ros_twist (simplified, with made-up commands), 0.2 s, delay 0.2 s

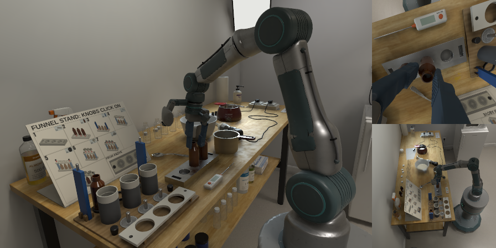R 500 -159 117, 9 8 -99, 60 79 12, 35. Base. Camera 29 628 484, 50 -81 -29, -86 -52 -4

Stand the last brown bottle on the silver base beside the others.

twist: {linear: {x: 0.001, y: 0.001, z: 0.027}, angular: {x: 0.00, y: 0.00, z: 0.00}}
gripper: {position: 0.035}
cmd_vel: {linear: {x: 0.000, y: 0.000}, angular: {z: 0.00}}
